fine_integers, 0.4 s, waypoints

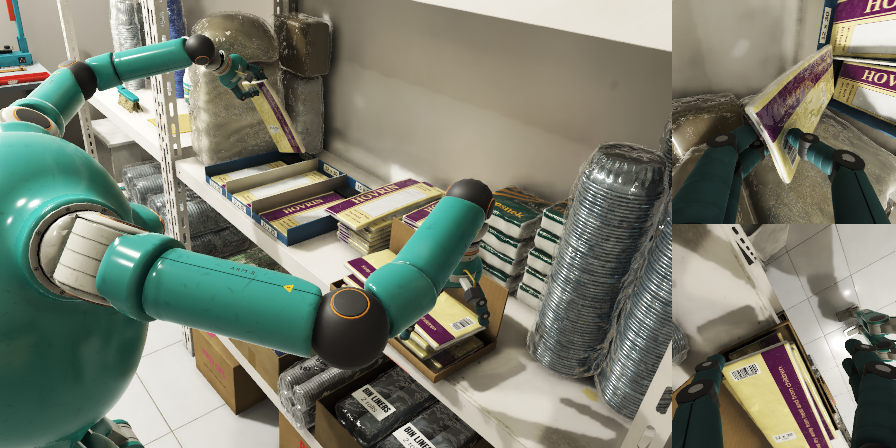R 512 -434 970, 1 1 -100, -91 42 0, 126, tips 0 -75 146, 12 74 146, -12 74 146. L 677 447 1131, 80 21 -56, -58 1 -82, 8, tips 0 12 145, 12 -15 149, -12 -10 147. Base. Camera -99 -860 1564, 56 67 -50, 78 -62 5
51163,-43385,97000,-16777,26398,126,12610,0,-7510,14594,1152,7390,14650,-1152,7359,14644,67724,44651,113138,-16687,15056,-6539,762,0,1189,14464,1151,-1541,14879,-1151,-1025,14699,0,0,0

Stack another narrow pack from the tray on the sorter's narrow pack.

51171,-43406,96985,-16775,26395,126,12610,0,-7501,14599,1151,7405,14703,-1151,7390,14668,67582,44543,113655,-15815,15325,-5962,0,0,630,14299,1152,-452,14428,-1151,-333,14418,5,5,0
